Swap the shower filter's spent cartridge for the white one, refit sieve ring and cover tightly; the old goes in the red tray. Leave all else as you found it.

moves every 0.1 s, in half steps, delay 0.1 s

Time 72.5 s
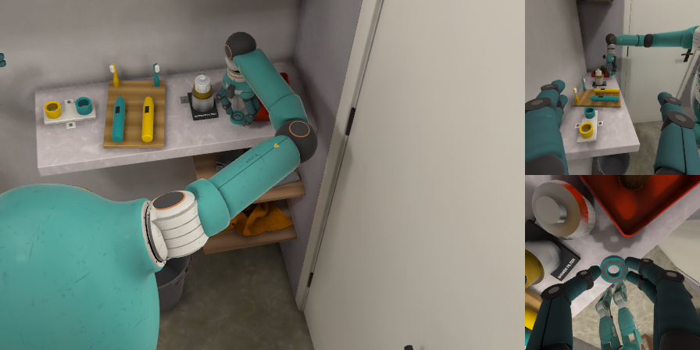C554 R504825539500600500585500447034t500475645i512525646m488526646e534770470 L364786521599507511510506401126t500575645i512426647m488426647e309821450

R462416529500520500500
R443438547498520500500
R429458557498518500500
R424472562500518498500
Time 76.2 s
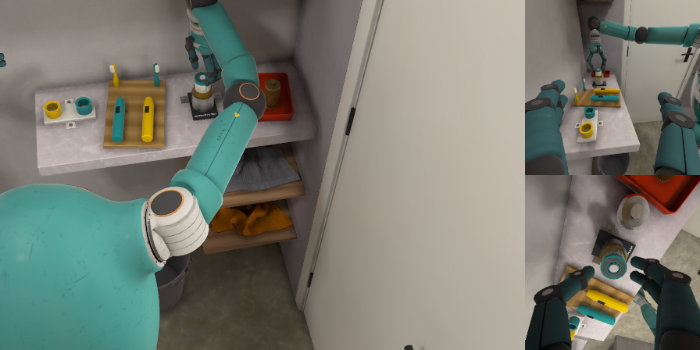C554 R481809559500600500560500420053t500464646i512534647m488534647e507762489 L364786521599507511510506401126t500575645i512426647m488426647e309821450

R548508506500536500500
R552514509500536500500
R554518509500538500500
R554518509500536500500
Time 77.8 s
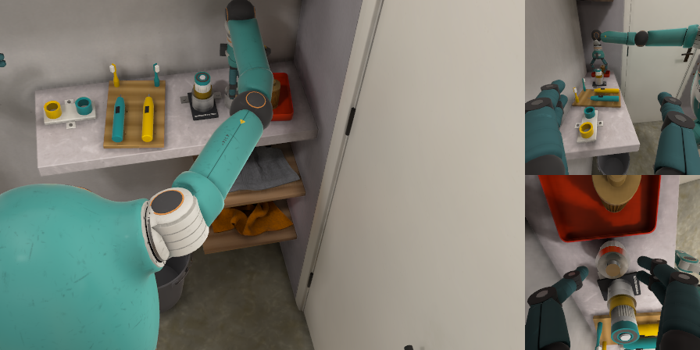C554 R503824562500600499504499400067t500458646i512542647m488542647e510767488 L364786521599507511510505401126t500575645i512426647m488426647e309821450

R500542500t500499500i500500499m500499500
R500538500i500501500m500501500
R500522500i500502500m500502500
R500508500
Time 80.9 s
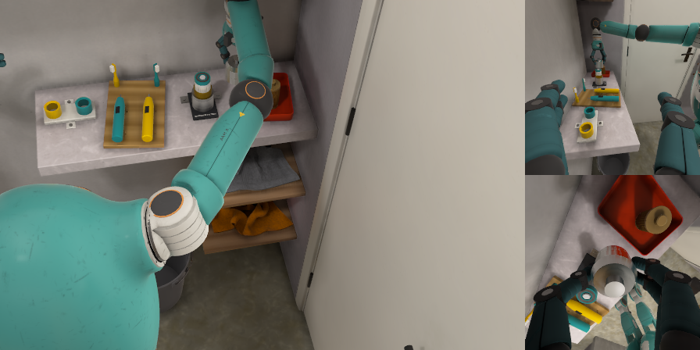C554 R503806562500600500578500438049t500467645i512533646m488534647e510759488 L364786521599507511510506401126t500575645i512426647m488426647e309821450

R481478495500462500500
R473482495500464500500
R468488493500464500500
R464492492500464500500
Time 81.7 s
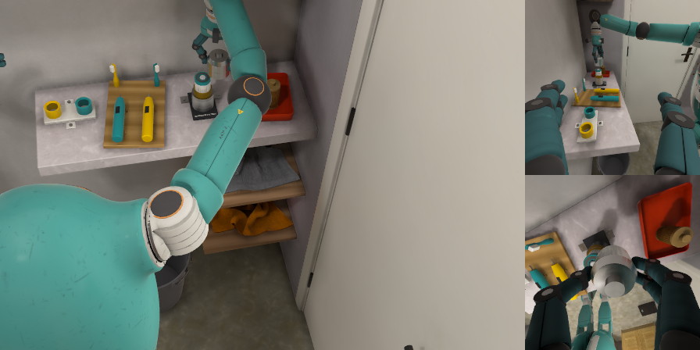C554 R490800559500600500599500489049t500467645i512533646m488534647e509756488 L364786521599507511510506401126t500575645i512426647m488426647e309821450

R462494492500464500500
R466498494500464500500
R471504495500466500500
R483510497500472500500
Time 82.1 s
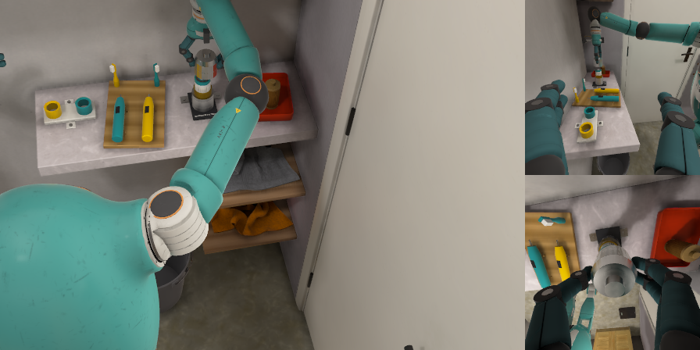C554 R482800558500600500599500516049t500467645i512533646m488534647e507756489 L364786521599507511510506401126t500575645i512426647m488426647e309821450

R496514499500480500500
R500510500500490500500
hold
hold
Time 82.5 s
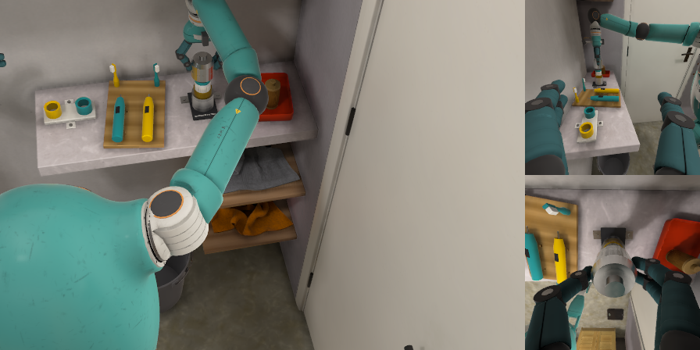C554 R481802557500600500596500528049t500467645i512533646m488534647e507757489 L364786521599507511510506401126t500575645i512426647m488426647e309821450

R500518500
R500536502
R500546502
R500546502
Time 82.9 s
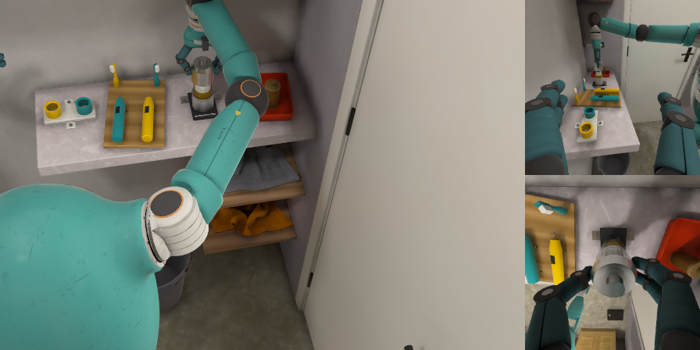C554 R481807558500600500596500528049t500467645i512533646m488534647e508759489 L364786521599507511510505401126t500575645i512426647m488426647e309821450

R500540500
R500528500
R500522500
R498518500
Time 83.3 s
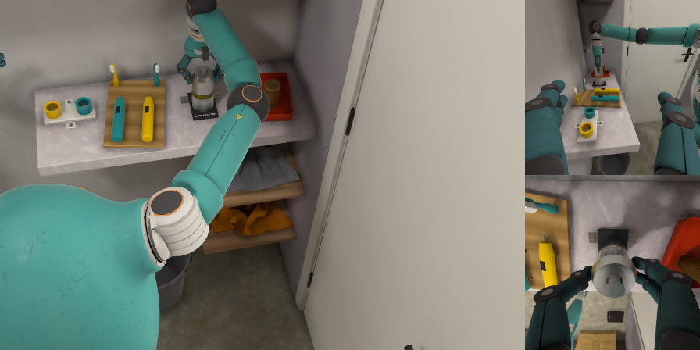C554 R481815558500600500596500528049t500467645i512533646m488534647e509763489 L364786521599507511510506401126t500575645i512426647m488426647e309821450

R498510500
hold
hold
R502504500498546502500
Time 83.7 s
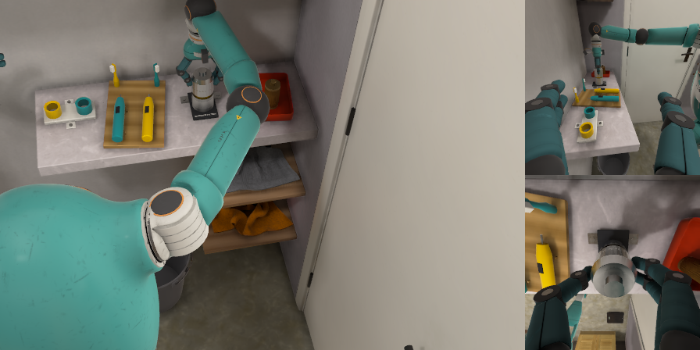C554 R480816558500600501596499528049t500467645i512533646m488534646e509764489 L364786521599507511510506401126t500575645i512426647m488426647e309821450

R502504500498592502500
R502504498500610502500
R500504498500612500500
R500504498498612502500e498512500
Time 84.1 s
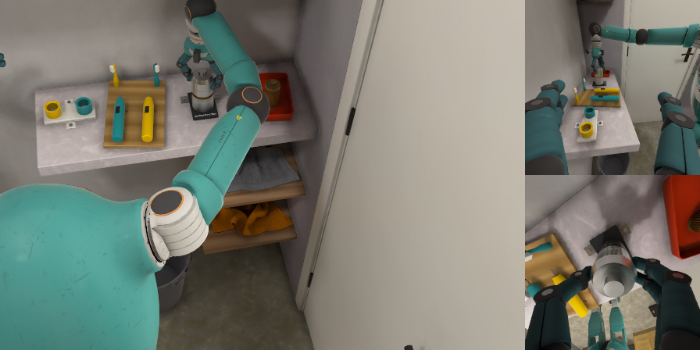C554 R480816558501600501594500466049t500467645i512533646m488533646e509765489 L364787521599507511510505401126t500575645i512426647m488426647e309821450

R500504498498614502500
R500502498500614502500
R499502496500612502500
R499502496500612502500
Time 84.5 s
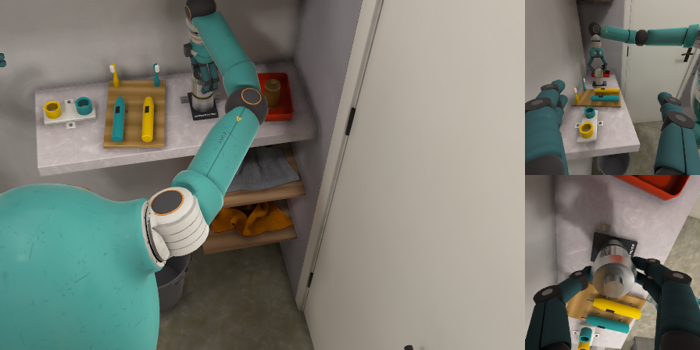C554 R481816558501600500538500408049t500467645i512533646m488533646e508766489 L364787521599507511510505401126t500575645i512426647m488426647e310821450

R499502496500612502500
R497502496500612500500
R497502496500612500500
R498502498500614500500
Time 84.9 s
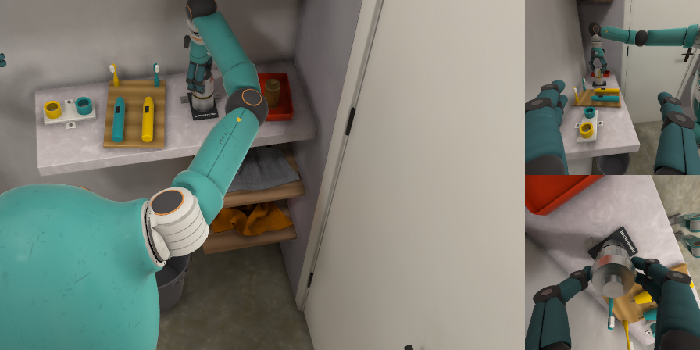C554 R481816558501600500458500409049t500466645i512533646m488533646e508766489 L364786521599507511510505401126t500575645i512426647m488426647e309821450

R498502498500612502500
R496502499500612500500
R496502499500612500500
R496502499500612500500
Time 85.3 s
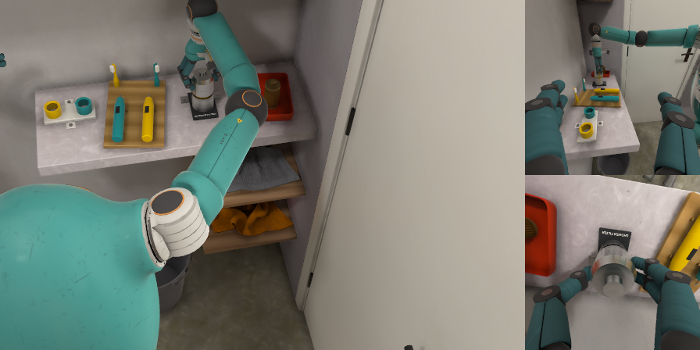C554 R481816558500600500405500470049t500466645i512533646m488533646e508767489 L364786521599507511510506401126t500575645i512426647m488426647e309821450

R496502499500612500500t500527492i500479495m500479494e498512500
R496502501500612500500t500509498i500493499m500492499
R496502501500606500500t500499500i500501500m500501500
R498502500500566500500t500498500i500502500m500502500
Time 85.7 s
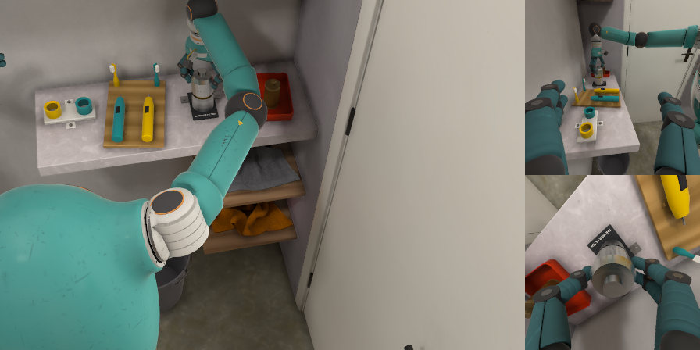C554 R481816558500600500413500549051t500465645i512533646m488533646e508769489 L364786521599507511510506401126t500575645i512426647m488426647e309821450

R498502500498524500500t500498500i500504500m500504500
Rt500497500i500505500m500504500
R500500500500500500500t500497500i500505500m500505500
Rt500497500m500503500
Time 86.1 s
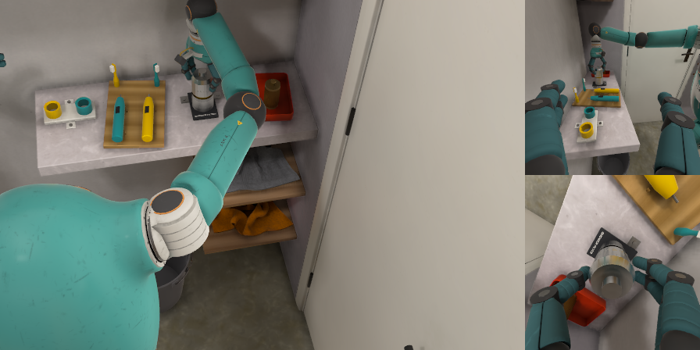C554 R480817558500600499424500566058t500461645i512537646m488537646e507769489 L364786521599507511510506401126t500575645i512426647m488426647e309821450

hold
R500498500500494500500t500499500
R500500500500454500500
R500500500500412500500
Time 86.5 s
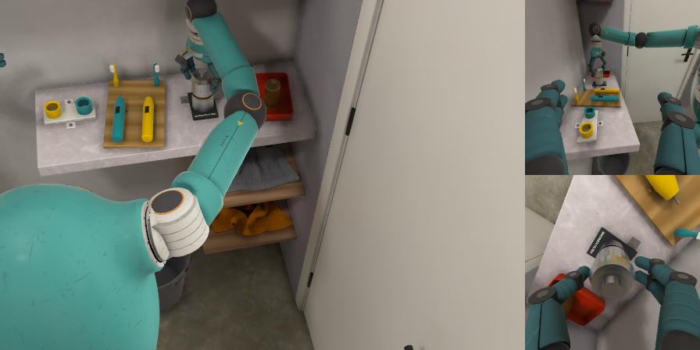C554 R480817558500600500421500561063t500459645i512539646m488539646e507769489 L364786521599507511510506401126t500575645i512426647m488426647e309821450

R500500500500394500500
R500500500502390500500
R500500500502390500500
R500500500500388500500
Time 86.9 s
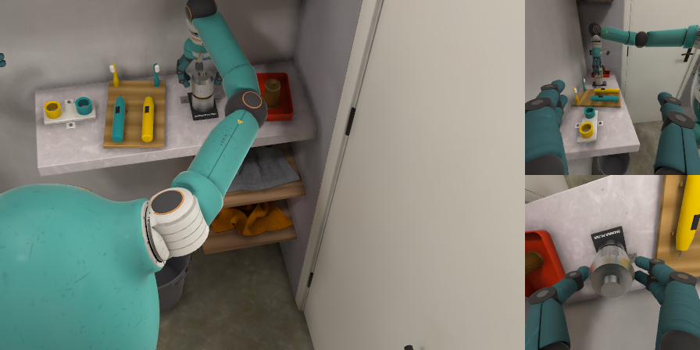C554 R481817558500600500401500487063t500459645i512539646m488539646e508768489 L364786521599507511510506401126t500575645i512426647m488426647e309821450

R500500500500388500500
R500500500500388500500
R500500500500390500500
R500500500500390500500
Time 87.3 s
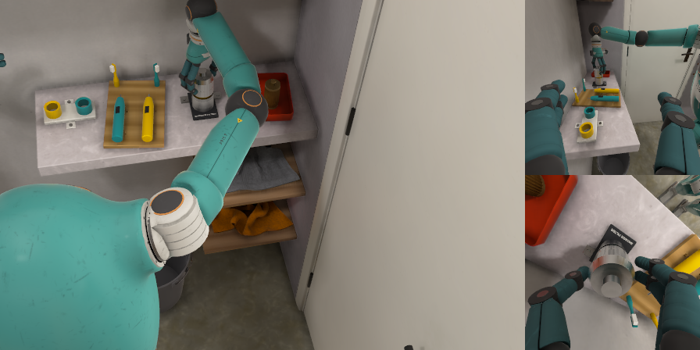C554 R481817558500600500443500418063t500459645i512539646m488539646e508767489 L364786521599507511510506401126t500575645i512426647m488426647e309821450

R500500500502388500500
R500500500502388500500
R500500500500388500500
R500500500500388500500
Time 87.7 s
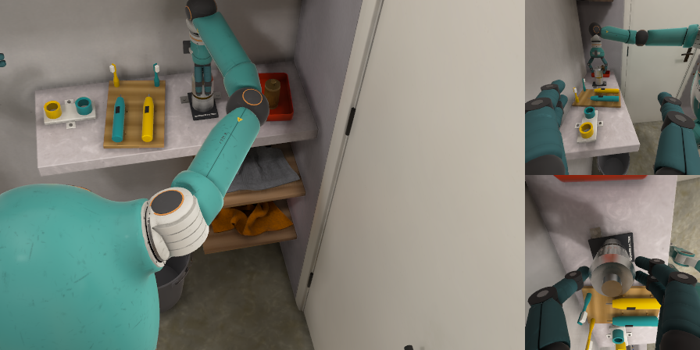C554 R481816558500600500522500402063t500459645i512539646m488539646e508766489 L364786521599507511510506401126t500575645i512426647m488426647e309821450

R500502500500390500500
R500500500502390500500
R500500500502388500500
R500500500500388500500
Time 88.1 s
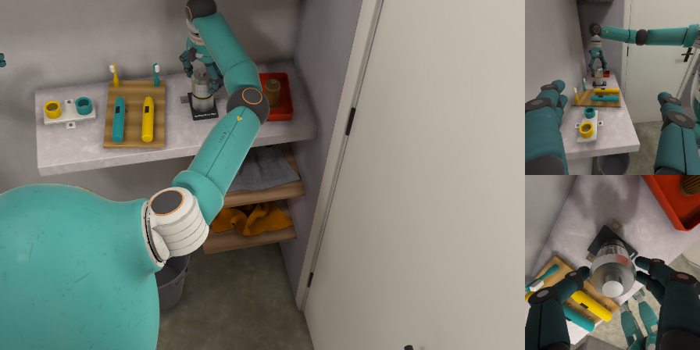C554 R481817558500600500587500450063t500459645i512539646m488539646e509765489 L364786521599507511510506401126t500575645i512426647m488426647e309821450

R500500500500390500500
R500500500500390500500
R500500500500388500500
R500500500500388500500
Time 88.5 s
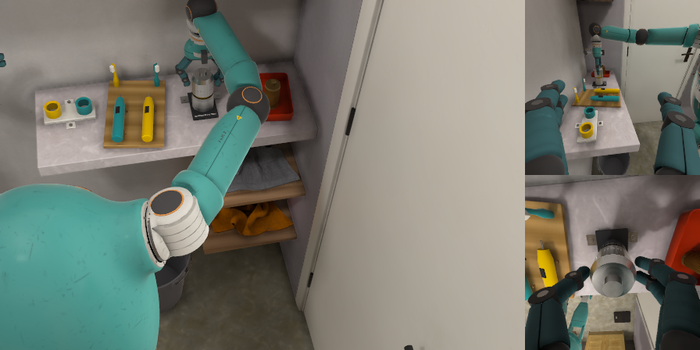C554 R481817558500600500595500530063t500459645i512539646m488539646e509764488 L364786521599507511510506401126t500575645i512426647m488426647e309821450

R500500500502388500500
R500500500502390500500
R500502500500390500500
R500500500500396500500t500504500i500496500m500496500
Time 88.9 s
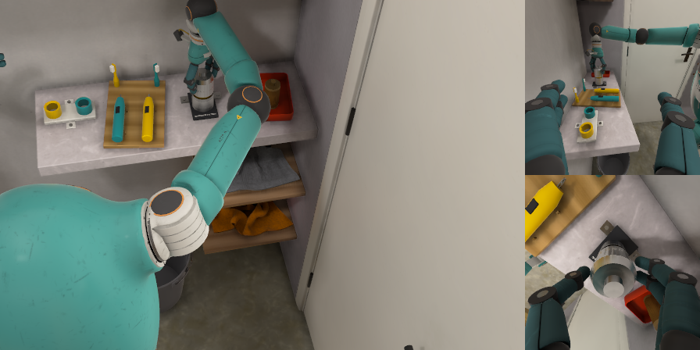C554 R481817558500600500542500591063t500459645i512539646m488539646e509764488 L364786521599507511510506401126t500575645i512426647m488426647e309821450

R500500500500430500500t500512500i500489500m500489500
R500500500500468500500t500509500i500494500m500493500
R500500500500494500500t500500501i500498500m500498500
R500500500500514500500t500510498i500493499m500492499
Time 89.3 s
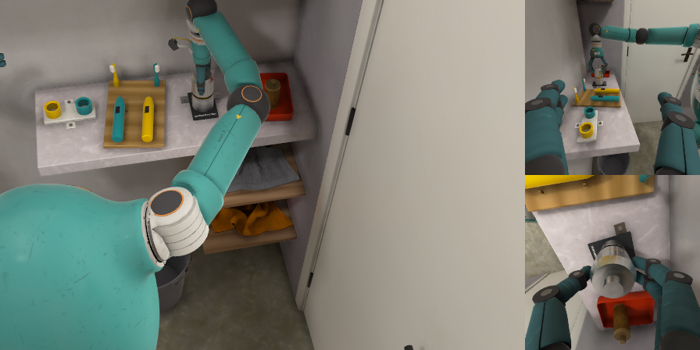C554 R481817558500600500500500600053t500464645i512535647m488534647e509764488 L364786521599507511510506401126t500575645i512426647m488426647e309821450

R500500500500554500500t500524494i500482496m500482496
R500500500500590500500t500536487i500473493m500472492
R500500500500606500500
R500500500500612500500t500535486i500472492m500471491
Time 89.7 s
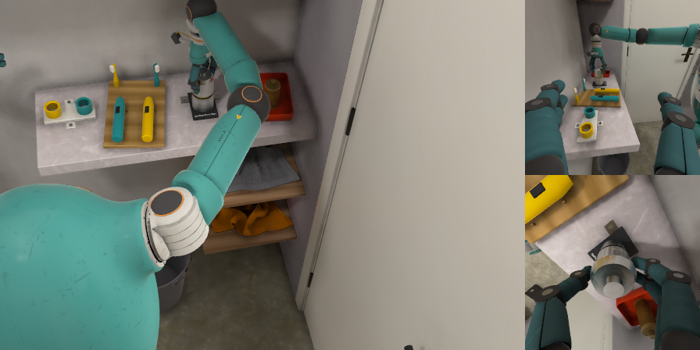C554 R481817558500600500545500589050t500466645i512533646m488533647e509764488 L364786521599507511510506401126t500575645i512426647m488426647e309821450

R500500500500612500500
R500500500498612500500t500534487e498510500
R500500500498612500500
R500500498500612500500
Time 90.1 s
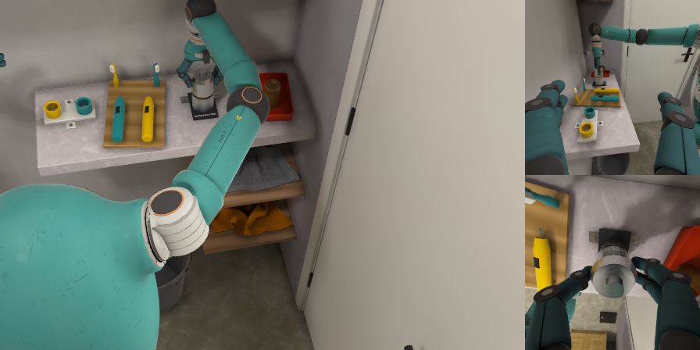C554 R480817558500600500596500527050t500467645i512533646m488534646e509765489 L364787521599507511510505401126t500575645i512426647m488426647e309821450

R500500498500612500500
R502500498500612502500
R500500498500610502500
R500500498498610500500
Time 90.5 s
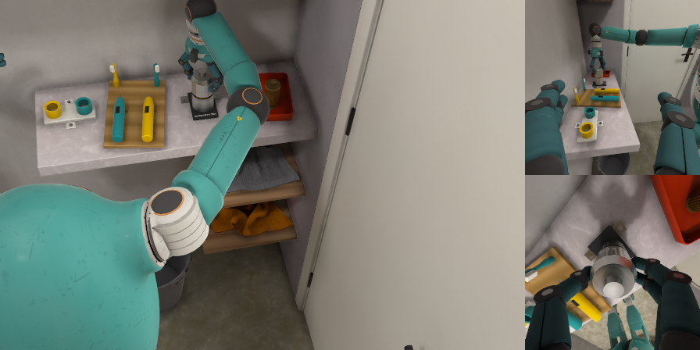C554 R481817558500600501585500447050t500466645i512533646m488533646e509766489 L364786521599507511510506401126t500575645i512426647m488426647e309821450

R499500496498612500500
R499500496500612502500
R497500496500612502500
R497500496500610500500
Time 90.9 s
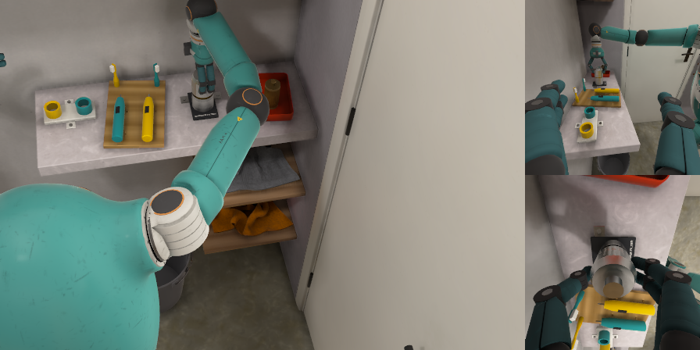C554 R481817558500600500518500402050t500466645i512533646m488533646e508766489 L364786521599507511510505401126t500575645i512426647m488426647e309821450

R497500496500610500500
R497500496500610500500
R496500499500612502500
R496500499500612502500e496512501
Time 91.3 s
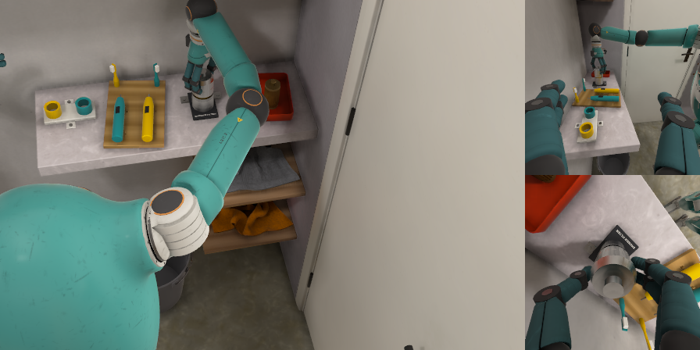C554 R481817558501600500440500420050t500466645i512533646m488533646e508767489 L364786521599507511510505401126t500575645i512426647m488426647e309821450

R496500499500610500500
R496500499500610500500
R496500499500612500500
R496500501500610502500t500527492i500479495m500478495
